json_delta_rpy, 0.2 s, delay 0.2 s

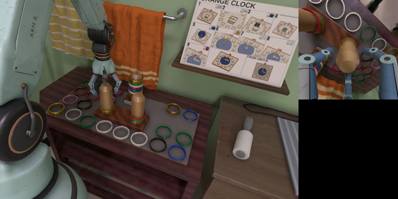R 420 56 918, 0 0 -100, -9 100 0, 85, tips 0 -50 147, 43 25 147, -43 25 147. Base. Camera -165 -337 1411, 75 24 -62, 36 -93 8

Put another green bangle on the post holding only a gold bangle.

{"arm": {"position": {"x": 26.7, "y": 38.0, "z": 8.0}, "rotation": {"roll": -0.1, "pitch": -0.3, "yaw": -2.5}, "grip": 0.58, "index": {"index_x": -1.2, "index_y": -1.3, "index_z": 0.0}, "middle": {"middle_x": 1.4, "middle_y": -1.1, "middle_z": 0.0}}}
